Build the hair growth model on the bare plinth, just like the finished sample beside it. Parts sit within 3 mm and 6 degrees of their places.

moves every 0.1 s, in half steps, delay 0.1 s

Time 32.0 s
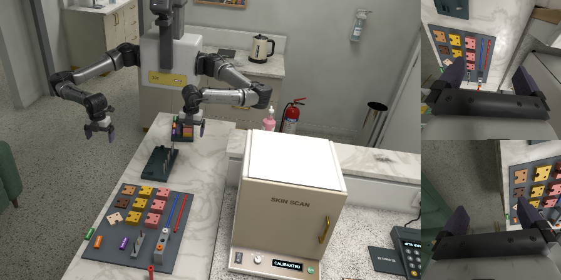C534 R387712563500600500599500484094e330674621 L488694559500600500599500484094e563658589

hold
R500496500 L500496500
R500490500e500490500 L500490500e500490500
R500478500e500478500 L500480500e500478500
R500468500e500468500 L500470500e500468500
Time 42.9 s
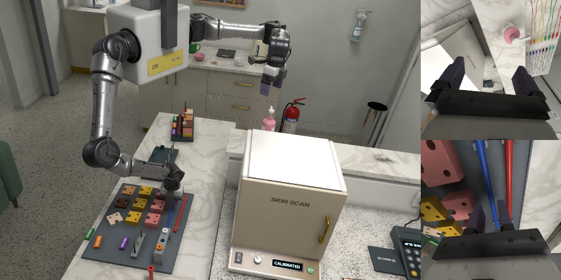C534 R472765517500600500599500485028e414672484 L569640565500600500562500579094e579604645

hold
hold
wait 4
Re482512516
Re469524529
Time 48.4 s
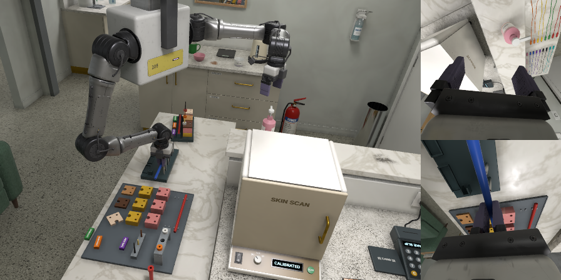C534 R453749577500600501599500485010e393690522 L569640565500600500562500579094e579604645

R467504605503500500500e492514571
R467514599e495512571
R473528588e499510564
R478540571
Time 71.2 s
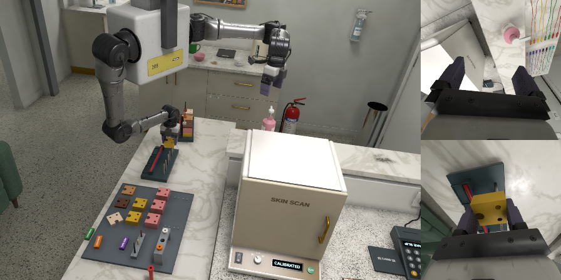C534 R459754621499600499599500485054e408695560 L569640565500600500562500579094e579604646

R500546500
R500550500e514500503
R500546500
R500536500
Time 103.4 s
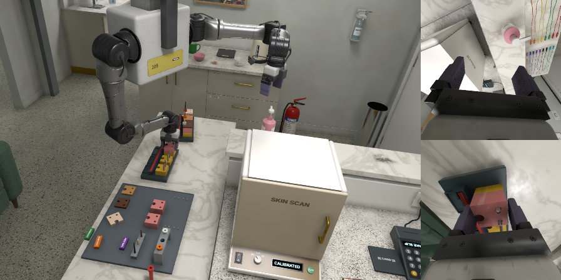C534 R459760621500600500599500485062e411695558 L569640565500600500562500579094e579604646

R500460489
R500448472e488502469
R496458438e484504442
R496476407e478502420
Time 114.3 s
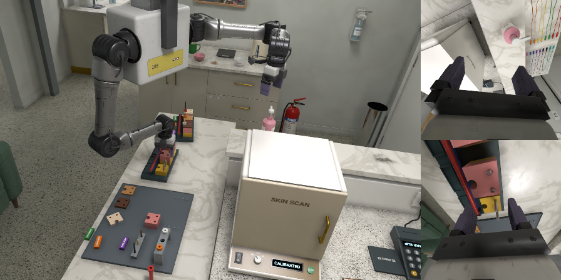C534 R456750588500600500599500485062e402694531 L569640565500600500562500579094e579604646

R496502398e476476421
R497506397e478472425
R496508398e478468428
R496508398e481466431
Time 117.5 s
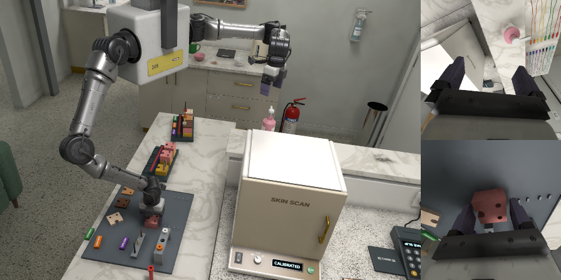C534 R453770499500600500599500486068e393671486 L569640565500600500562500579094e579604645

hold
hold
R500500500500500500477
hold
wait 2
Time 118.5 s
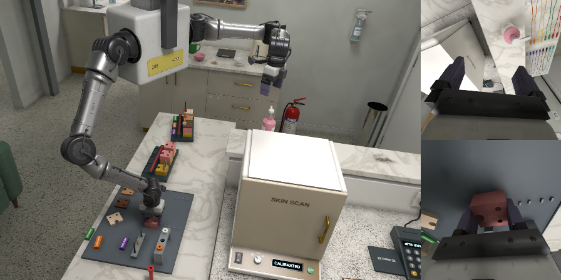C534 R453771499500600500599500486054e393671486 L569640565500600500562500579094e579604645

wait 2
R499490499
R500478503
R500466517
R502456538
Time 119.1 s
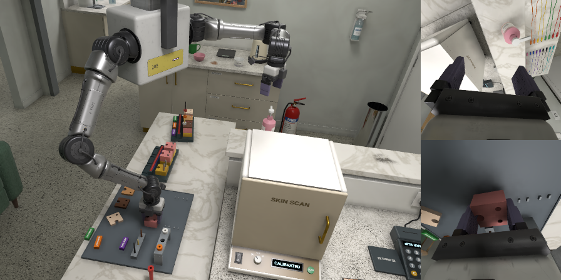C534 R453768499500600500599500486054e392670485 L569640565500600500562500579094e579604646

R499452564
R500456583e490506510
R501462596e497516520
R503468600500502500500e500524528
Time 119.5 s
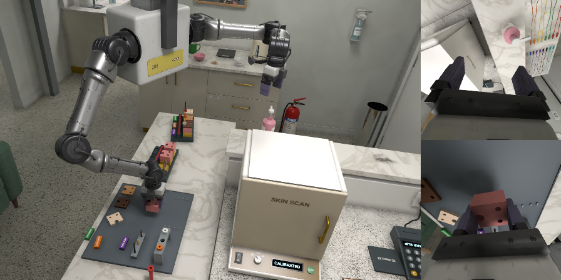C534 R453758514500600500599500486054e389669486 L569640565500600500562500579094e579604645

R501472602
R501472602
R501472602
R500474600e512534545
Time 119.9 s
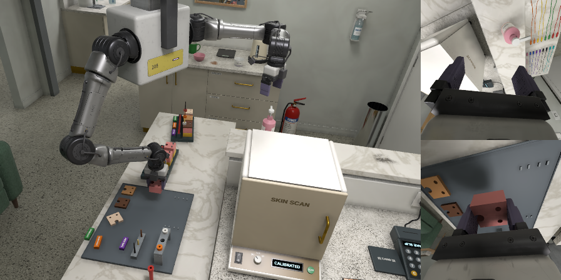C534 R453751540500600500599500485054e390678496 L569640565500600500562500579094e579604645

R501474602e516534549
R503474600e515534556
R503476600e516534561
R500480598e516534563
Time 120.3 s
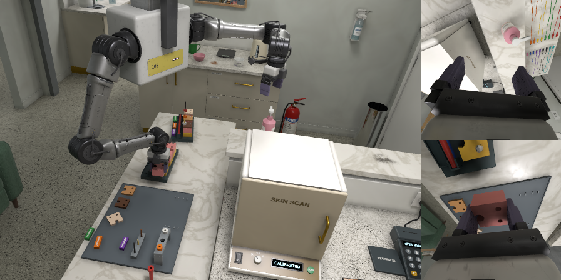C534 R453746559500600500599500485054e392683505 L569640565500600500562500579094e579604645

R500488589e516530561
R501496579503500500500e515524556
R501508559e512516545
R499518541
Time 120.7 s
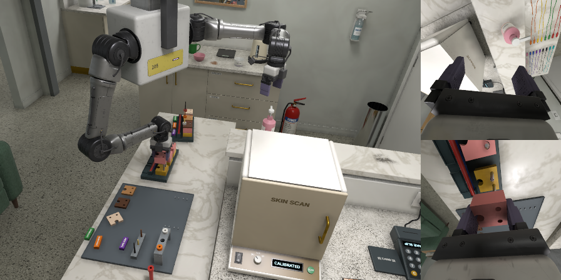C534 R453744578500600501599500485054e396690518 L569640565500600500562500579094e579604645

R499520521
R501514507
R500508500
hold
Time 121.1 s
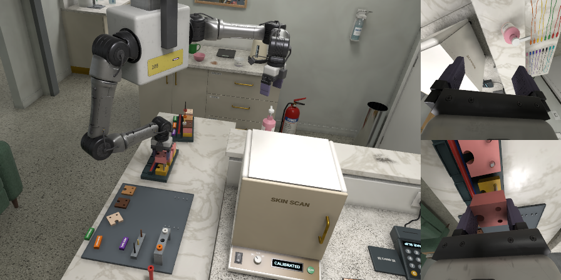C534 R453748582500600501599500485054e397691523 L569640565500600500562500579094e579604645

hold
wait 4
R500504500497500500500
R501510501
R501514501
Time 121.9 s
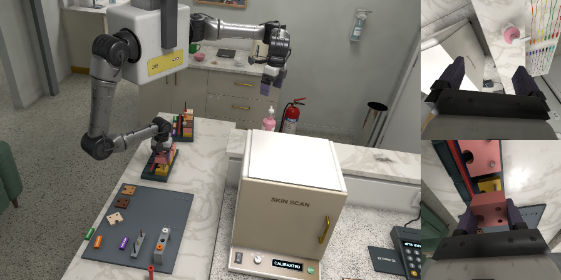C534 R453748582500600500599500485054e397692524 L569640565500600500562500579094e579604646

R500518500
R500528500
R500536500
R500536500e511502503
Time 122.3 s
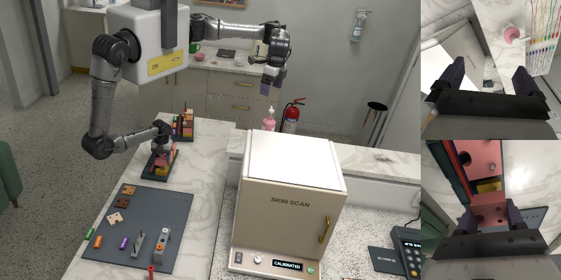C534 R453753582500600500599500485054e397692525 L569640565500600500562500579094e579604646

R500532500
R501524499
R500514500
R500506500
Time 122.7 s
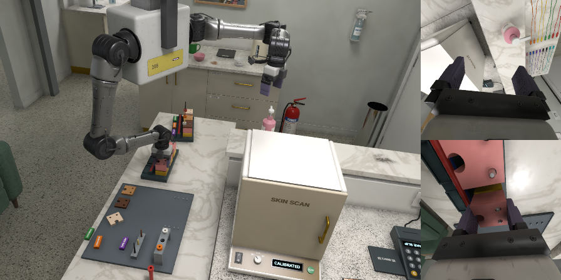C534 R453760582500600500599500485054e399692525 L569640565500600500562500579094e579604645

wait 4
R500500500500500500510
R500500500500500500508
hold
hold
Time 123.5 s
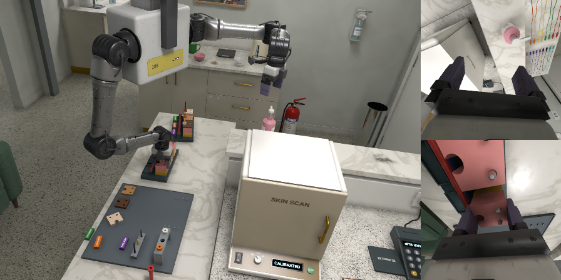C534 R453761582500600500599500485057e399692526 L569640565500600500562500579094e579604646

hold
hold
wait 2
R500492500
R499482499
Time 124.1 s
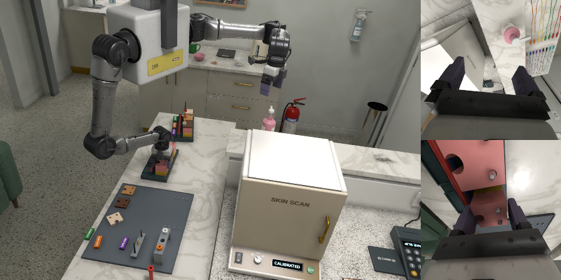C534 R453761582500600500599500485062e399692526 L569640565500600500562500579094e579604646

R497464497
R491452492
R471458472e473486465
R449474450e456474445
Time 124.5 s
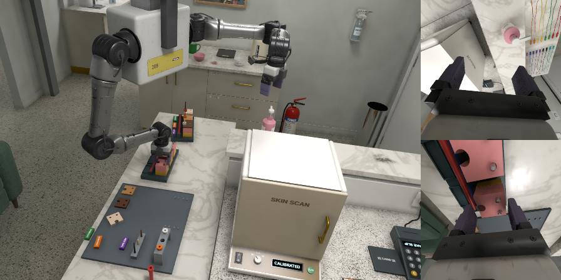C534 R453753581500600500599500485062e397691524 L569640565500600500562500579094e579604646

R434494436e444466440
R430512434500500500506e441460440
R431522433e446458444
R433526434e449456450
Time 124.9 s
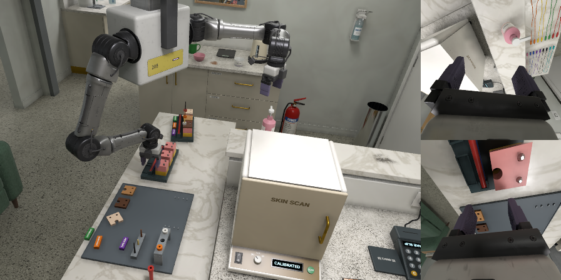C534 R440751569500600500599500485062e385684511 L569640565500600500562500579094e579604646

R433532437e456456457
R437534441e463460464
R447536448e471468472
R457536458e480478480
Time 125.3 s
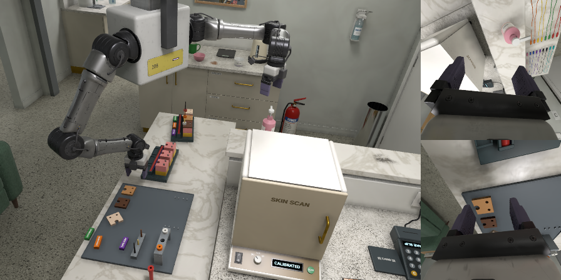C534 R425758555500600500599500485068e375675501 L569640565500600500562500579094e579604646

R470534471e490488490
R480532480
R490524490
R496514496
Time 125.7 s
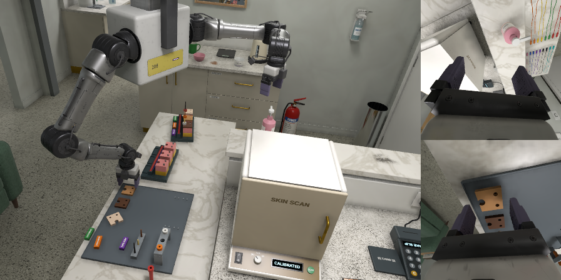C534 R418766547500600500599500485068e373672499 L569640565500600500562500579094e579604646

R500508500
R500502500
hold
hold
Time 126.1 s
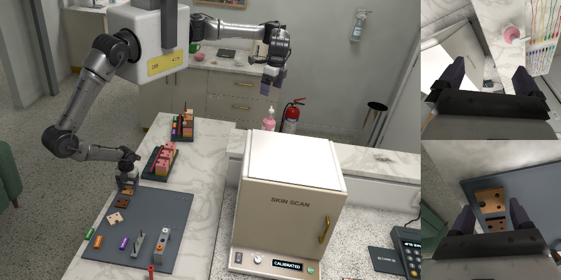C534 R417768547500600500599500485068e373672499 L569640565500600500562500579094e579604645

hold
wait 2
R500508500
R500516500
R501526501
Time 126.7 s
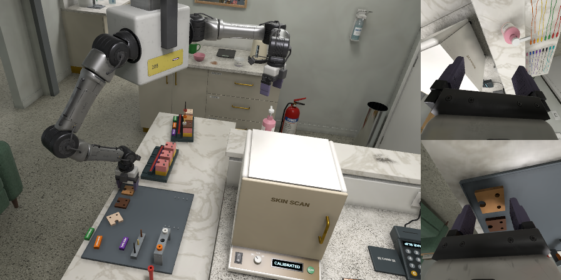C534 R417769547500600500599500485068e373673500 L569640565500600500562500579094e579604645

R503530500500498500500
R501524501
R500516500
hold
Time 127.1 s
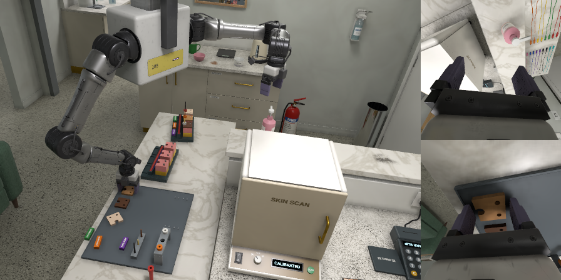C534 R418774547500600500599500486068e375675502 L569640565500600500562500579094e579604645

hold
R500500500500500500477
hold
R500500500
hold
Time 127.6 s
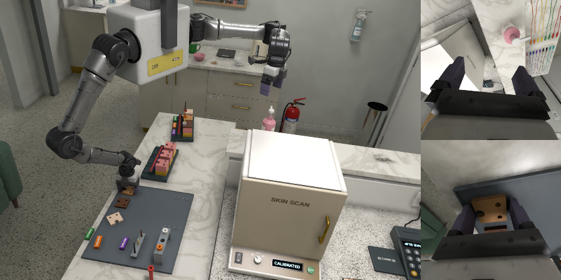C534 R417775547500600500599500486067e375675502 L569640565500600500562500579094e579604645

hold
hold
hold
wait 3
R500490500
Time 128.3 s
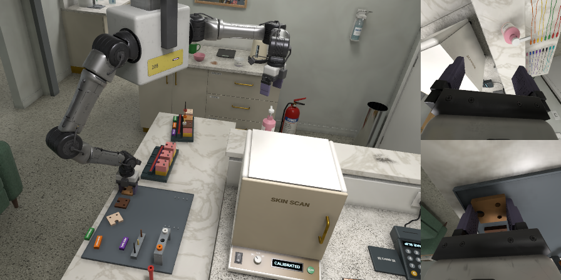C534 R418775547500600500599500486054e375675502 L569640565500600500562500579094e579604646

R501478501
R506462508e497490486
R513448518
R529440536
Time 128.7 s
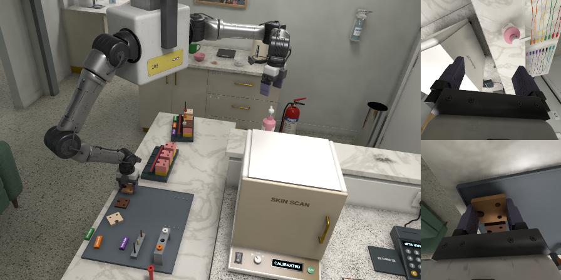C534 R418770548500600500599500486054e374674501 L569640565500600500562500579094e579604645

R542442558
R550450572e526532534
R553458577e536540543
R557466579e540544553
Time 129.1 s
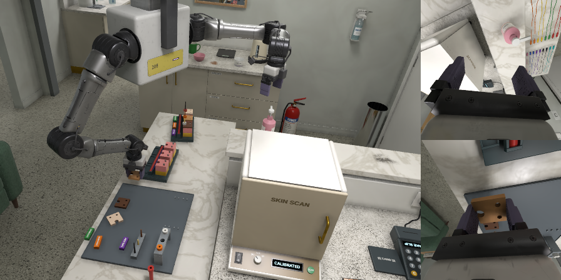C534 R426758559500600500599500486054e376677504 L569640565500600500562500579094e579604645

R557472581e543546562
R557474581e547542566
R557474581500502500500e550538569
R559476580e553534572
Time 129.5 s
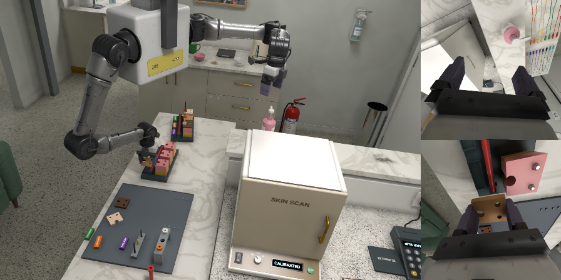C534 R440750579500600500599500486054e389689521 L569640565500600500562500579094e579604645

R557482579e553530572
R550490572e549524567
R543496562e543516559
R533508546e534510545
